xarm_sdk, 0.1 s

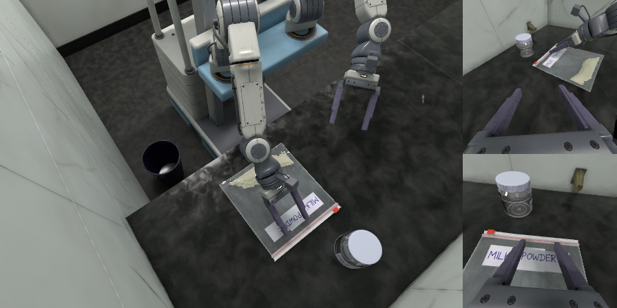R 862 -378 882, 77 1 -64, 1 -100 0, 60. L 744 -93 967, 52 -63 -57, -77 -64 0, 78. Camera 885 -594 1612, -36 25 -90, 59 81 -1
right.set_servo_cartesian([862.2, -377.8, 882.2, -179.8, -50.5, 0.7])
right.set_gripper_position(639)
left.set_servo_cartesian([743.6, -93.4, 967.2, -179.8, -55.0, -50.5])
left.set_gripper_position(830)

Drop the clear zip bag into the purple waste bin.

right.set_servo_cartesian([861.6, -377.8, 877.9, -180.1, -50.2, 0.7])
left.set_servo_cartesian([740.3, -91.0, 968.1, -179.5, -54.2, -50.4])
